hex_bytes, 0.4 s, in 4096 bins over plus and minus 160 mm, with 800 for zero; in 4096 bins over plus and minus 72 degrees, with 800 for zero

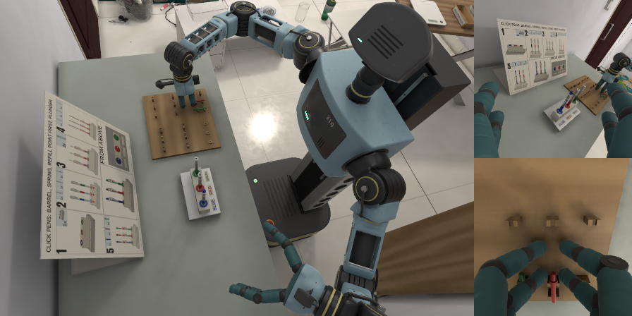R -83 847 658, 7 100 2, -26 0 96, 13, tips 18 -14 131, 19 15 131, -19 14 131, -19 -14 131. L 107 568 73, -79 30 54, 45 -32 83, 112, tips 19 66 131, 19 -66 131, -19 -66 131, -19 66 131. Base. Camera 875, 11 88 45, 99 -12 0

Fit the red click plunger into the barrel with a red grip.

800800800800800800FFF8008348008007C58008007DA7FA800820801800800800800800800000800800800800800800800800800800800800800800800
